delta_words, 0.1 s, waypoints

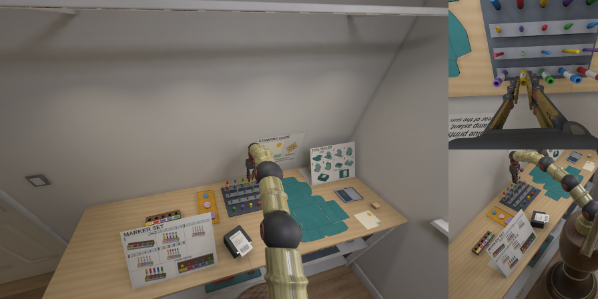R 200 915 848, 0 100 0, -97 0 -24, 15. Base. Camera 1016, 0 60 80, 100 0 0

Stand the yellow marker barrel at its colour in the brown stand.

R up 40 tipaway 0 close 15 B500500500
